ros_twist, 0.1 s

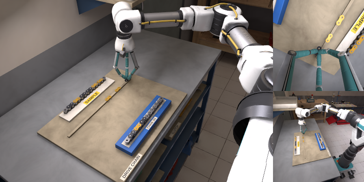R 609 -358 60, 0 0 -100, 100 -1 0, 3, tips 0 -9 199, 3 2 198, -8 7 200. Base. Camera 104 314 694, 43 -63 -65, -84 -54 -3

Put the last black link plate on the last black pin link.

twist: {linear: {x: -0.173, y: 0.132, z: 0.018}, angular: {x: 0.00, y: 0.00, z: 0.00}}
gripper: {position: 0.000}
thumb: {thumb_x: 0.000, thumb_y: 0.000, thumb_z: 0.000}
index: {index_x: 0.000, index_y: 0.000, index_z: 0.000}
middle: {middle_x: 0.000, middle_y: 0.000, middle_z: 0.000}
cmd_vel: {linear: {x: 0.000, y: 0.000}, angular: {z: 0.00}}
